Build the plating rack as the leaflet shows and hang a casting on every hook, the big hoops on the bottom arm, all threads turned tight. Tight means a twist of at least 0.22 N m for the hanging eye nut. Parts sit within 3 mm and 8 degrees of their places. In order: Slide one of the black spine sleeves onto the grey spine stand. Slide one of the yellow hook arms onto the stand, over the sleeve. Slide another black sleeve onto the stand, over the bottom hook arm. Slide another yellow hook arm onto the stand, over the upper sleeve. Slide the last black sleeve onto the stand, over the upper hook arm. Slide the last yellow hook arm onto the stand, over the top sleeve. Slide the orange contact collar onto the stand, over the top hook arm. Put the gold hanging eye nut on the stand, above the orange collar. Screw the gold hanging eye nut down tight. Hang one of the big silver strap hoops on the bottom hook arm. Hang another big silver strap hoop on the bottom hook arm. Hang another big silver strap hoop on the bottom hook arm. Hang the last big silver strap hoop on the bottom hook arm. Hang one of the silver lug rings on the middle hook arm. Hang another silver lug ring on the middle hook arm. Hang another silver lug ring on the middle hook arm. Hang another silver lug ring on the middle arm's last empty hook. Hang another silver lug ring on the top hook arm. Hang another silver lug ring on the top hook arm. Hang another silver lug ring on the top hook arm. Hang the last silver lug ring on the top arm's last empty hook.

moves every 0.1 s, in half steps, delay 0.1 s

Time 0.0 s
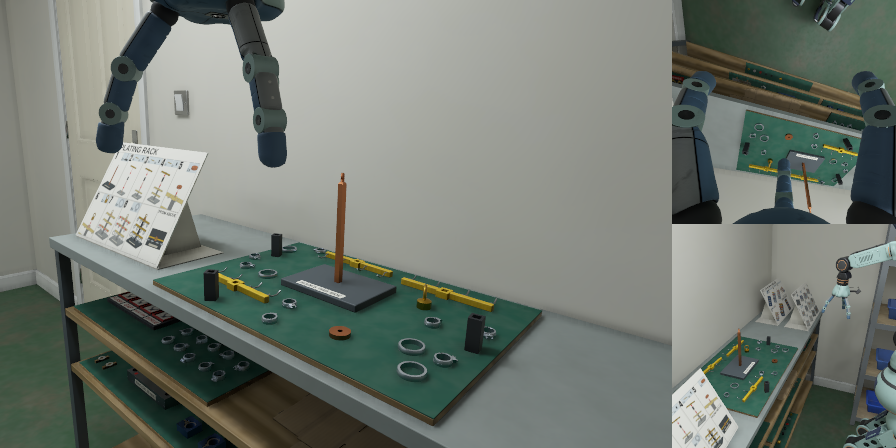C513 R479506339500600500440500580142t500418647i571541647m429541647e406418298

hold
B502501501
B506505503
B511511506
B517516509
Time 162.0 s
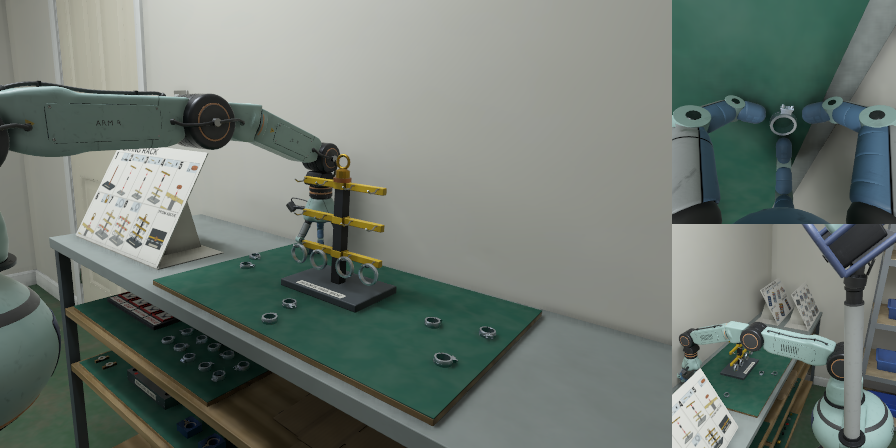C513 R495587534504600505583494556041t500471632i524514633m475514633e436505468

Ri501500500
Rt500501501i501501501
Rt500506501i495497501m504497501
Rt500512500i490494500m510494500
Rt500508500i493496500m507496500
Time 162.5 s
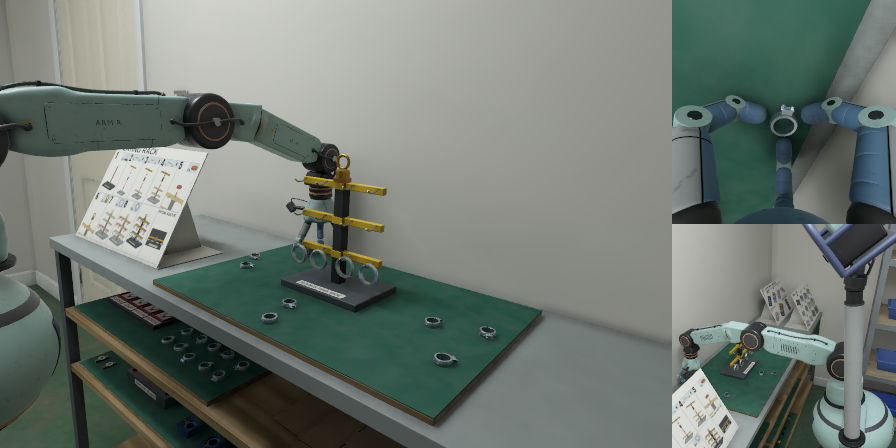C513 R495587534504600505583494556038t500473633i523514633m476513632e436505468

Rt500503498i495497497m505497497
Rt500507494i488493490m511494491
Rt500513491i481489484m518490485
R500498500m518490486
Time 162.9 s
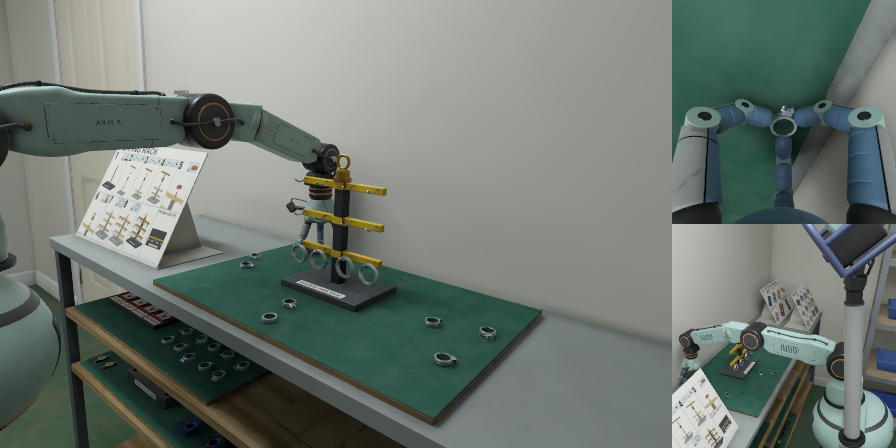C513 R495588534504600505583494556024t500480631i517510632m482509631e436505468

R500486500
R500470500t500513492
R494450496498496501500
R485438492497492499500
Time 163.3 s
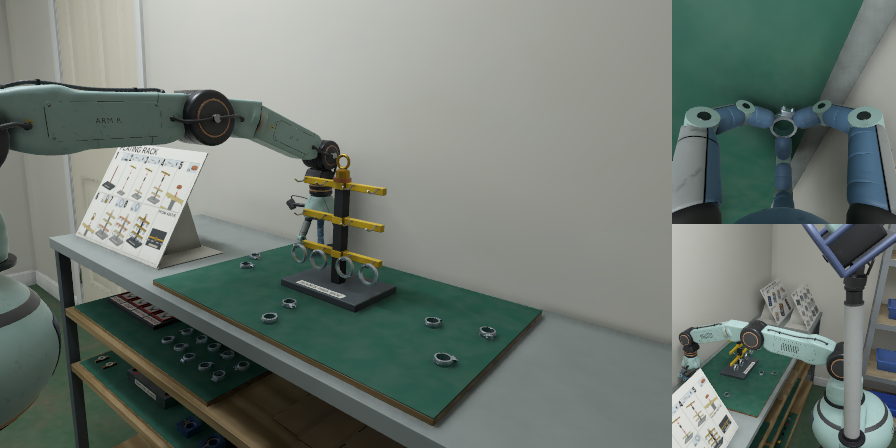C513 R495583534504600505583494556023t500481631i517509631m483509631e436499468

R472448482501480493500
R460464472502466486500
R452474463502456481500
R448480456507448477500
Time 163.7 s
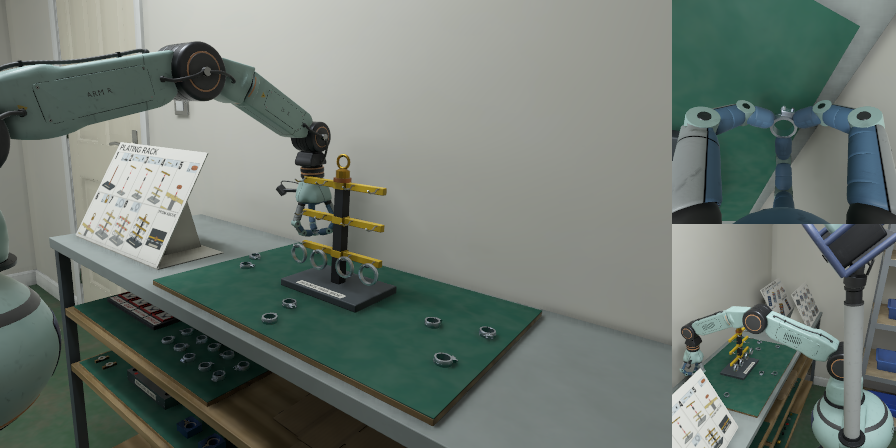C513 R490574531509599506573489568023t500481631i517509631m483509631e432480465

R447484450511440471500
R446484437513432463500
R445484426515428457500
R447482412521426455500
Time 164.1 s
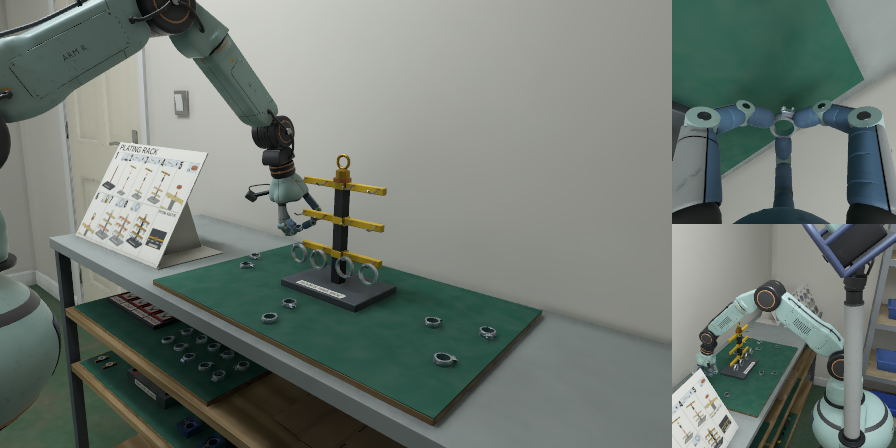C513 R479569520526594522531470590023t500481631i517509631m483509631e421454455

R454480402525430455500
R466478395531438452500
R477476391535444448500
R497470391539458442500
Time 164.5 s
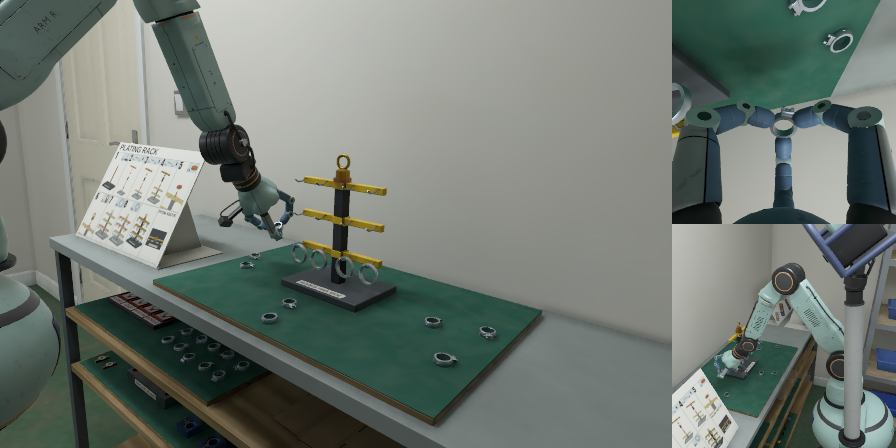C513 R470564500537574556469454583023t500481631i517509631m483509631e417439440

R517468390544472437500
R540466397542488438500
R560466403539502442500
R569472421530510455500
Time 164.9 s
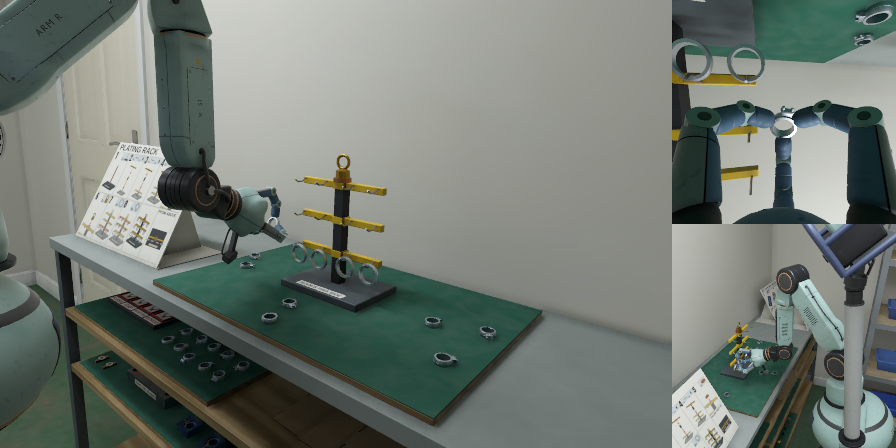C513 R474554475549529582429459557023t500481631i517509631m483509631e441451426

R571482444516512473500
R559492470507508486500
R540502490503504492500t500513491i482491487m517491488
R522504499
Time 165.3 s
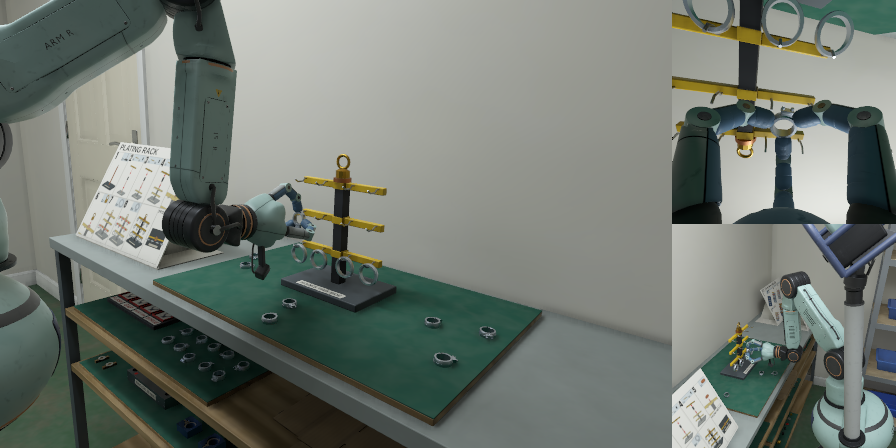C513 R488549464558510581425467557023t500481631i517509631m483509631e448457420

R508502498502502499500
hold
hold
R506502513497506499500
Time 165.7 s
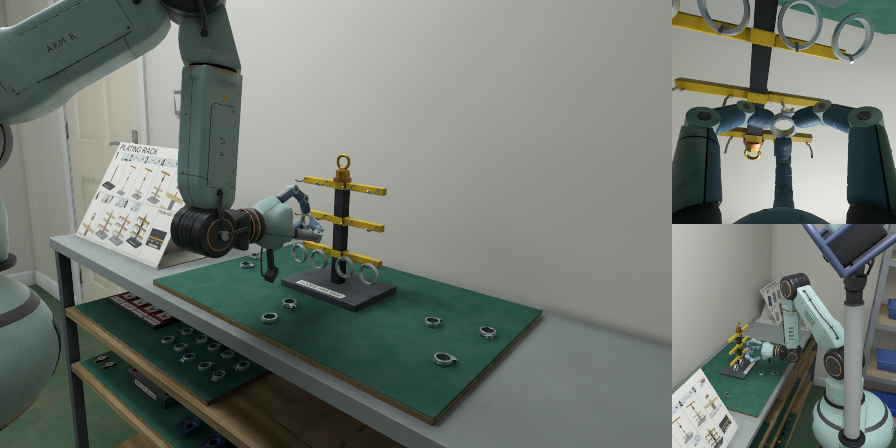C513 R490549464559509581425468558023t500481631i517509631m483509631e448457420

R514502524496510497500
R517504527
R519506522
R518508520
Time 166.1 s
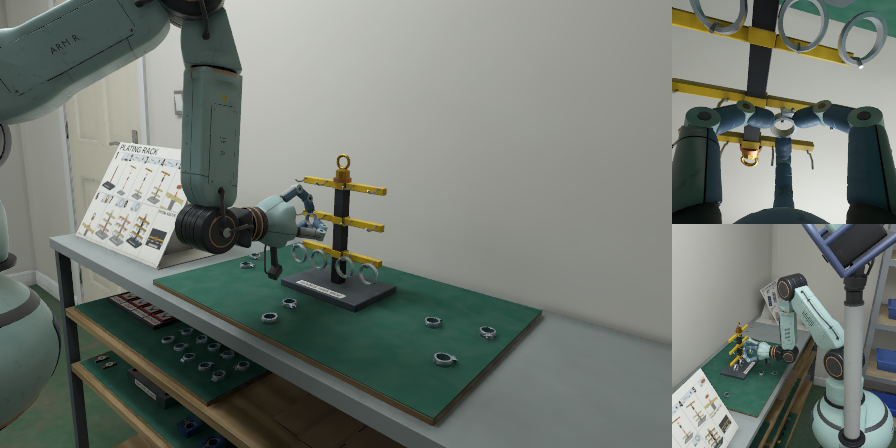C513 R493550469562509578427469561023t500481631i517509631m483509631e447458425

R515508517
R510510511
R504512505
hold
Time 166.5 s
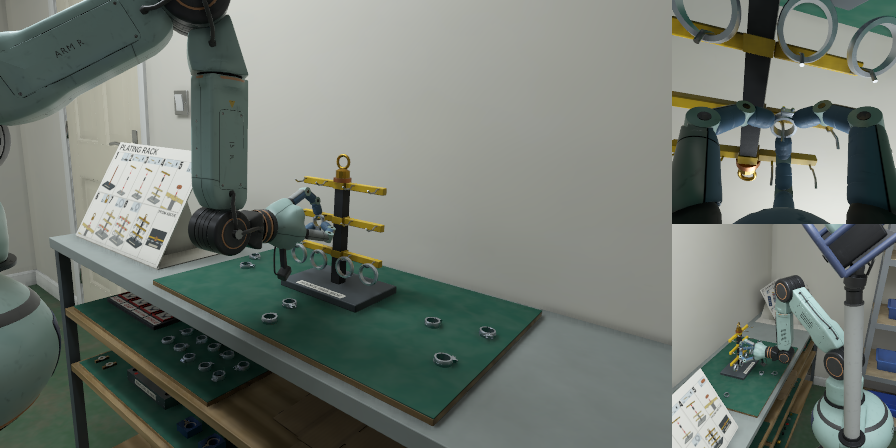C513 R495552472562509578427469562023t500481631i517509631m483509631e448460427

hold
hold
Rt500507495i490495494m510495494
Rt500501500i499500500m501500500
Rt500498500i502501500m498501500
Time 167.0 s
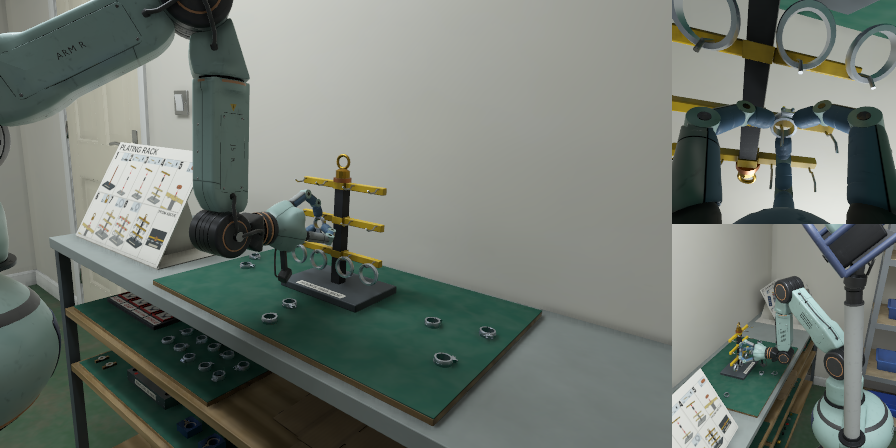C513 R496553472562509578427469562023t500481631i517509631m483509631e448461427

Rt500495500i504502500m497502500
Rt500492500i506503500m494503500
Rt500493501i506503501m494504501
Rt500496501i504502501m496503501
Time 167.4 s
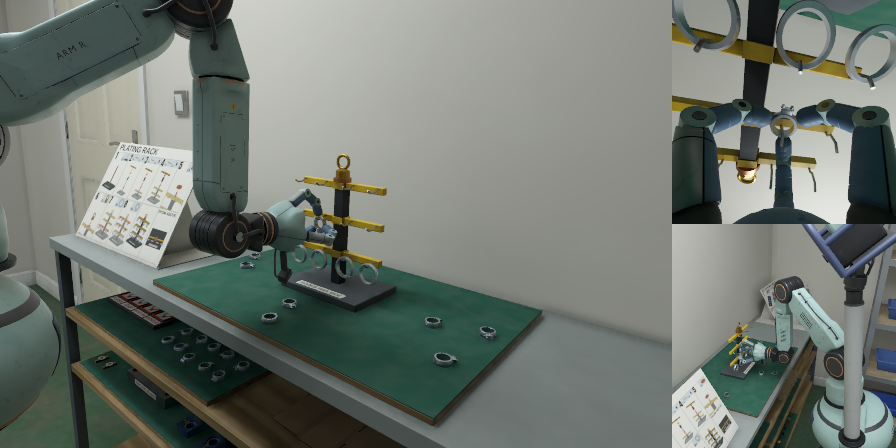C513 R496553472562509578427469562032t500476631i520512631m479511631e448461427

Rm499501501
hold
hold
R496500495
R489498485
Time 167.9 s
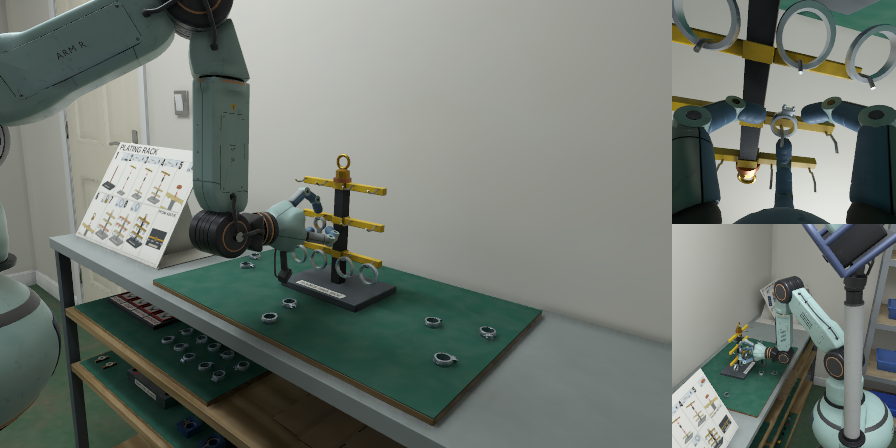C513 R496553472562509578427469562040t500472632i524514632m476514633e448461427

R480488472500502500500
R470476459500504500500
R472452460499504498500
R486424471500504491500
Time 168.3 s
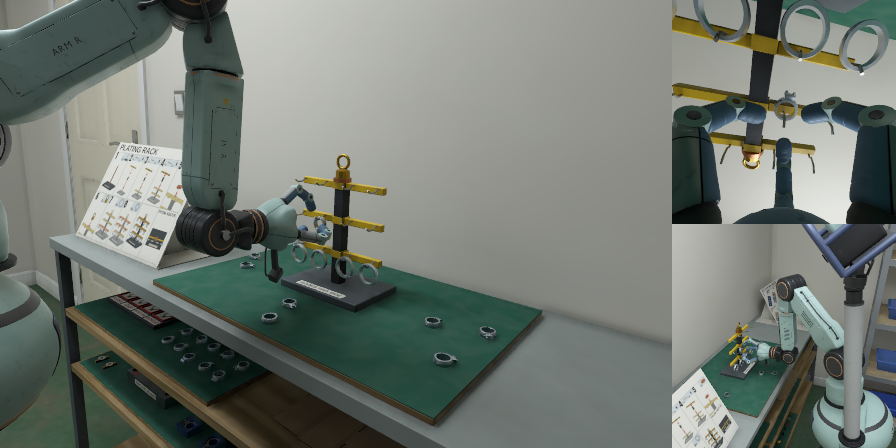C513 R491550466563509577429469563040t500472632i524514632m476514633e447458424

R498400490494504483500
R503384507479504479500
R500386529460504477500
R493398550443504478500
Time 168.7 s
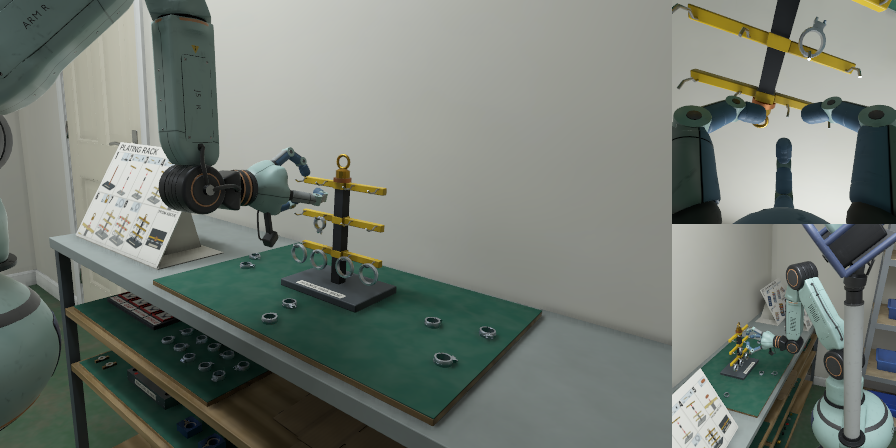C513 R490530463567508574428482567040t500472632i524514632m476514633e431439419

R479430568435502489500
R468464582434498500500
R456502589438492514500
R450538590443486525500
